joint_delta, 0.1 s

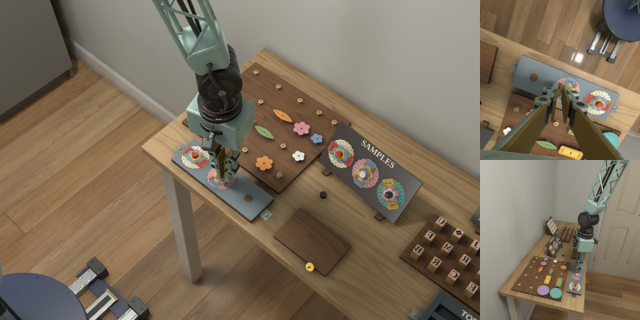R joints 32 47 117 6 15 129, 618 -353 67, 3 1 -100, -24 97 0, 9. Torso joints 207. Base. Camera 75 -902 1185, 43 40 -81, 67 -74 -1

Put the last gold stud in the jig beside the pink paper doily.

R551503493679497297518 B500500500
